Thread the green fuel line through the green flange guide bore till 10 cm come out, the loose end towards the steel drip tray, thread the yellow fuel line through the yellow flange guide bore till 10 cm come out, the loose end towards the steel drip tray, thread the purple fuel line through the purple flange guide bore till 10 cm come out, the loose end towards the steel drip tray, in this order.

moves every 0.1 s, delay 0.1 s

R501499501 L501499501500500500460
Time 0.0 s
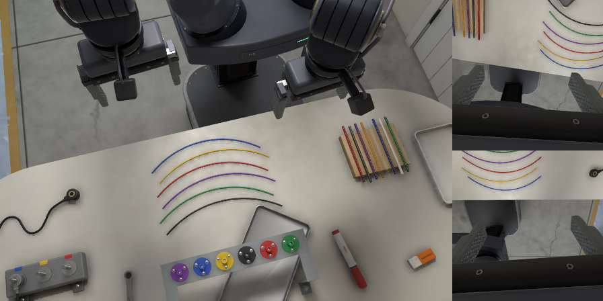C570 R464643332500600500405500469110e450580409 L535657332500600500405500468110e569587402

L499504499500502500460
L495512495500504500460
L493518493501510499500
L493521492501517497460
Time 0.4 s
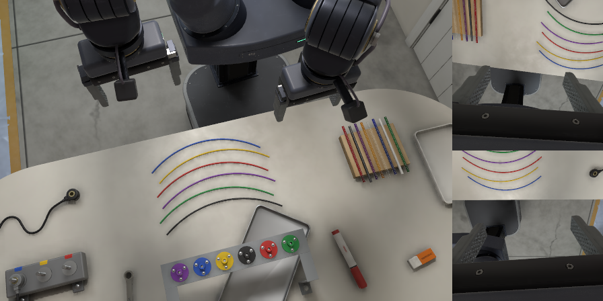C570 R464643332500600500405500469110e450580409 L534661330500600501404500473087e568588400

L492523491500524495460
L491524491500529494460
L491525491501531495461
L491527490502531496500
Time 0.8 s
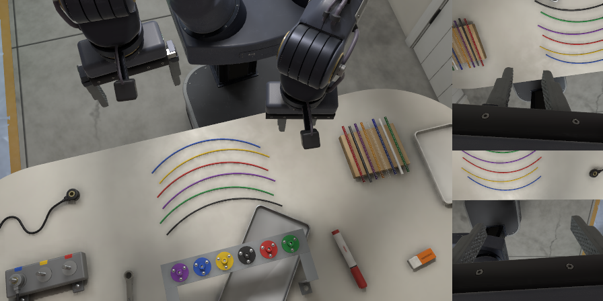C570 R464643332500600500405500469110e450580409 L530671326508600500401508511029e564593393

L492528490502532496500
L492528491502532497500
L492528492503532498500
L493529492503531499500
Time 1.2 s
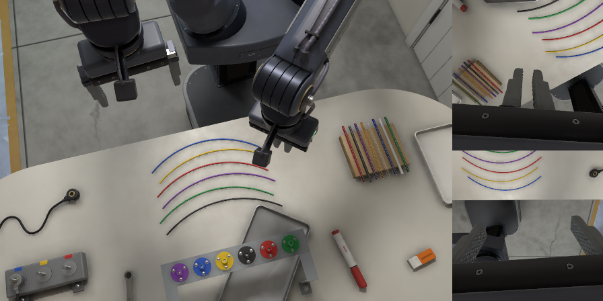C570 R464643332500600500405500469110e450580409 L526684321513599499417511555012e560601385

L493529492503532499500
L493528493503531500500
L493531493504532501500
L493532492504532502500
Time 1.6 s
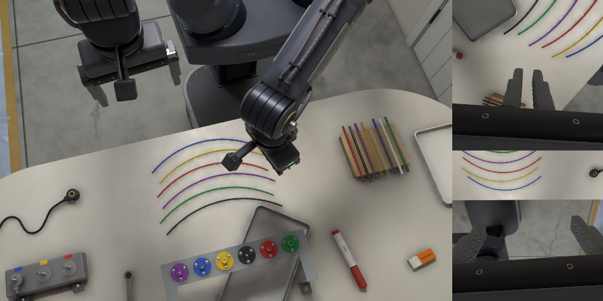C570 R464643332500600500405500469110e450580409 L522697318513599498453508588012e558609378

L494533493503532504500
L494535494502532505500
R501499502 L495534495502529504500
L495531495502526504500
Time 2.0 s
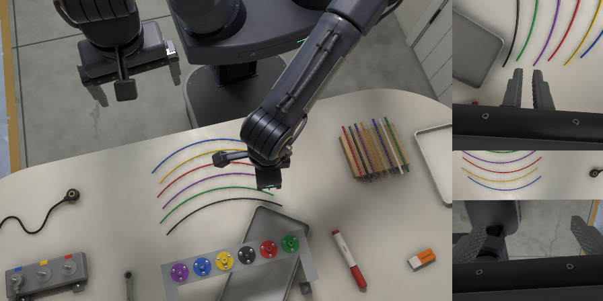C570 R464643332500600500405500469110e450580409 L520712314507600498498502600012e560619371

L497527497501521504500
L498523499501515504500
L499519500501509503500
L500514500501504502500
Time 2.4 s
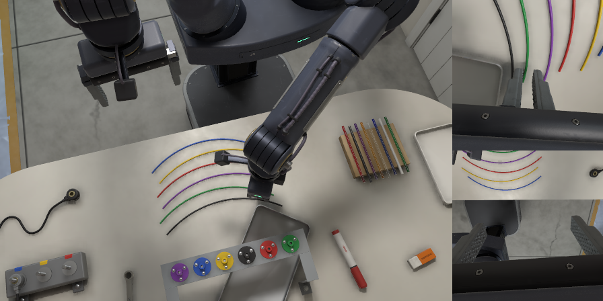C570 R464643332500600500405500469110e450580409 L518724313501600500526500596012e562628367

L501507501500501501500
hold
L500499501
hold
hold
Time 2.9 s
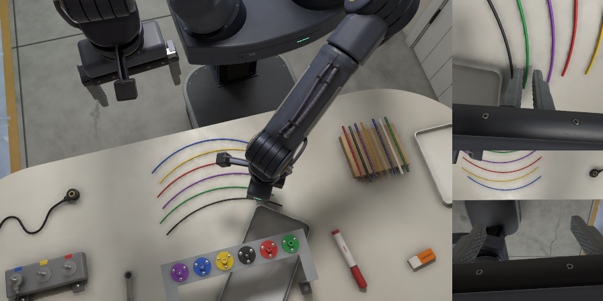C570 R464643332500600500405500469110e450580409 L518727312500600500528500596012e562631365

hold
hold
L501498502
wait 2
L501499501
L501500501
L502503501
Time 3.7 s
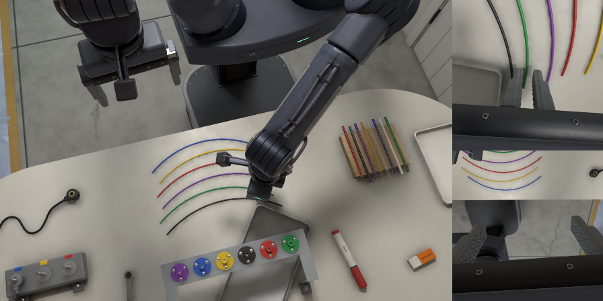C570 R464643332500600500405500469110e450580409 L518727313500600500528500596012e563631366

L502505501
L502505501
L502504501500499500500
L501504501
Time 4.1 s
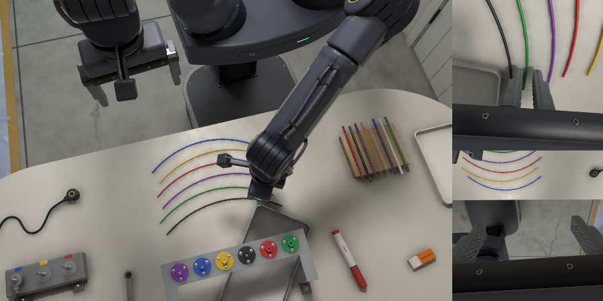C570 R464643332500600500405500469110e450580409 L519729312500600500528500596012e563632365

L501505501
L501505501
L501505501
L500504501
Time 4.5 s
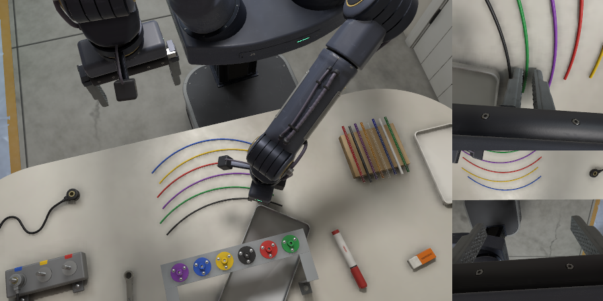C570 R464643332500600500405500469110e450580409 L519731312500600500527500596012e562633365

L500503501
L501501501
L501501501
L501501501
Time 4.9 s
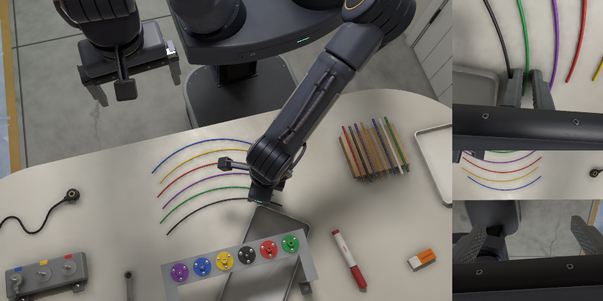C570 R464643332500600500405500469110e450580409 L519733312500600500527500596012e562634364

L500502501
L500502501
L501499501
hold
hold
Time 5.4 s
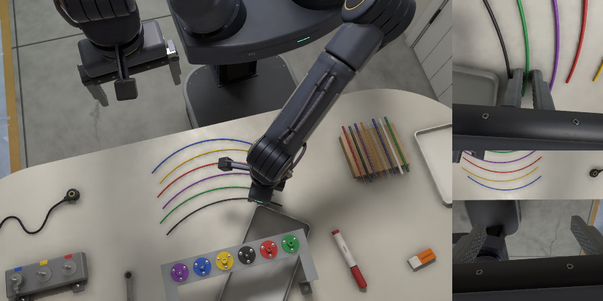C570 R464643332500600500405500469110e450580409 L519733312500600500527500596012e562634364

hold
hold
hold
L500499501500500500488
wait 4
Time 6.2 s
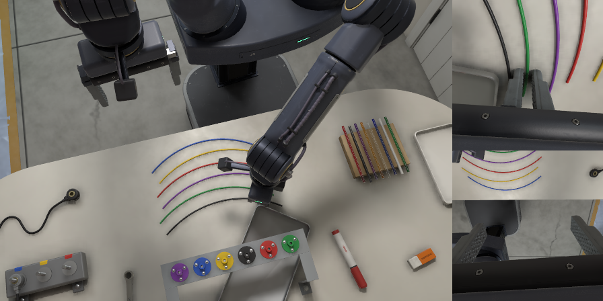C570 R464643332500600500405500469110e450580409 L519733312500600500527500596004e562634364

hold
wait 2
L500490501
L500480501500500501500
L500467502501500505500
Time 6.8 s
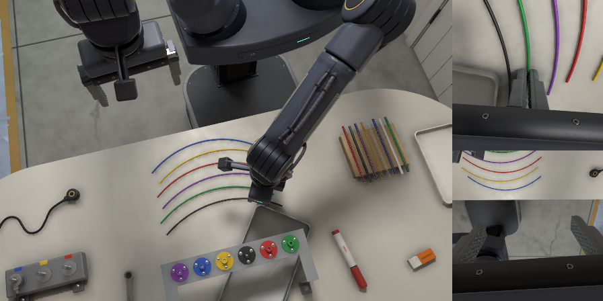C570 R464643332500600500405500469110e450580409 L519732312500600500527500596002e562634364

L501459502503500509500
L502449501504500515500
L501448501504500519500
L501452499500498519500
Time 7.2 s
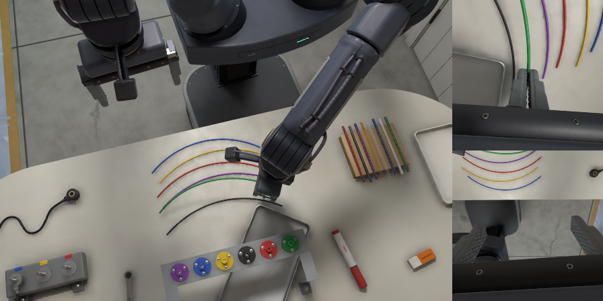C570 R464643332500600500405500469110e450580409 L519714312487599504527500596002e571625367

L502461498495495518500
L503469495491492520500
L505473491487489523500
L506479488484487524500
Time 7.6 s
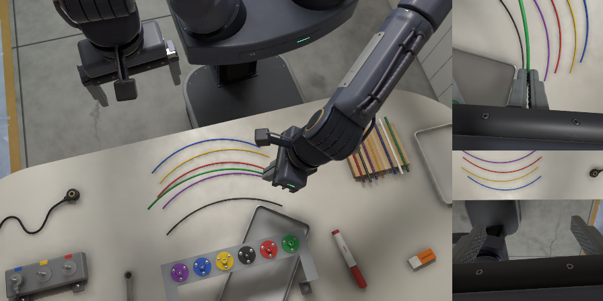C570 R464643332500600500405500469110e450580409 L519697311459591496519513597002e588618372

L506484488484486523500
L505489488485485522500
L504492488485483522500
L504494489486482522500
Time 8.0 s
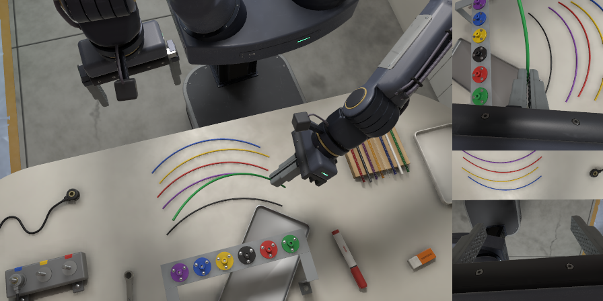C570 R464643332500600500405500469110e450580409 L522690305435568466490537592002e607619379

L504494489488481521500
L504495488489480521500
L504497488489479521500
L505498488489478520500
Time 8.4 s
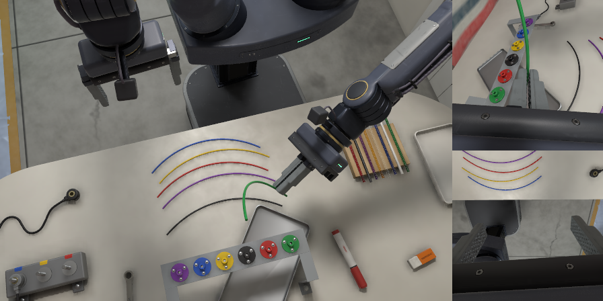C570 R464643332500600500405500469110e450580409 L523688300432538437453543577002e618630380

L504498488491477519500
L504500486492476518500
L504501485493475517500
L505501483494473516500
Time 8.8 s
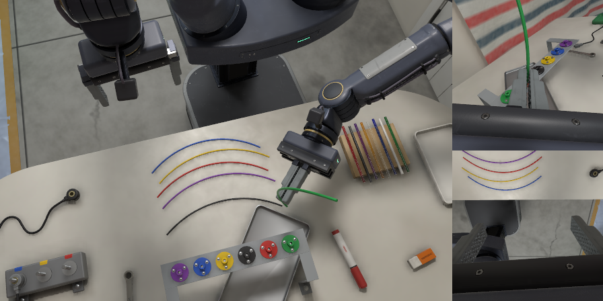C570 R464643332500600500405500469110e450580409 L525688294451511413420533550002e618647374

L505502483496473514500e466536479
L504504482498475511500e465532483
L504506482499477509500
L504507482500482506500
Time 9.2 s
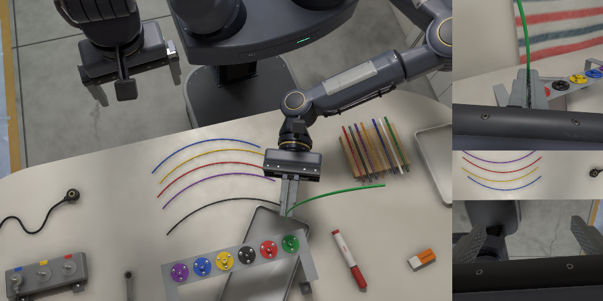C570 R464643332500600500405500469110e450580409 L527689286487499401402516513002e605663366

L503508483501488503500
L502505486501493501500
L502503491
L501501496500499500500
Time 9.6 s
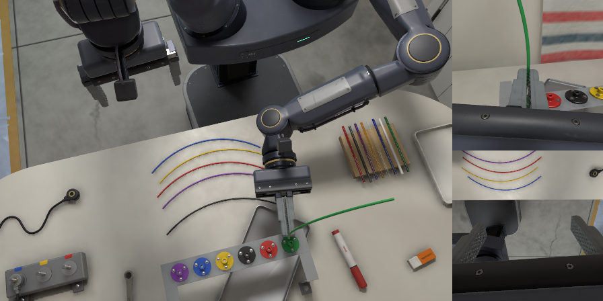C570 R464643332500600500405500469110e450580409 L528693278507500400401510493002e594668363

hold
hold
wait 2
L502499501
L504500500500500502500
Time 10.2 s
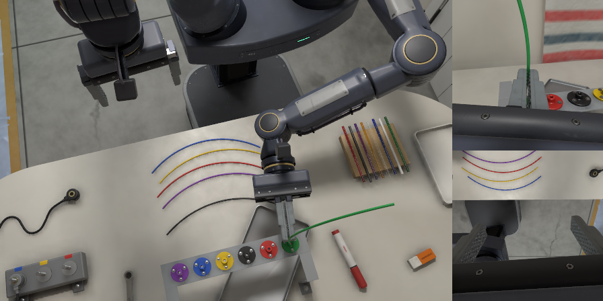C570 R464643332500600500405500469110e450580409 L528693277508500400401510492002e593668363

L505501500500500504500
L504501500499500504500
L503501501499500504500
L503501501499500507500
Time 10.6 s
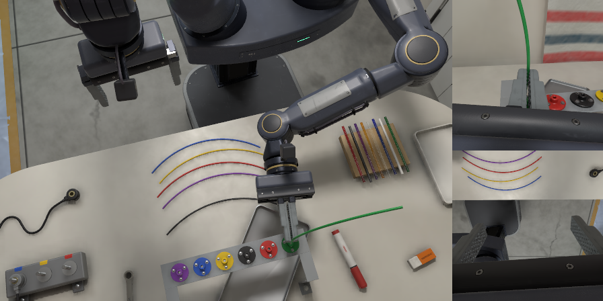C570 R464643332500600500405500469110e450580409 L530694277508500400400506492002e594669363

L503501502499500509500
L503501502500500507500
L502502501500501505500
L501503501499500505500
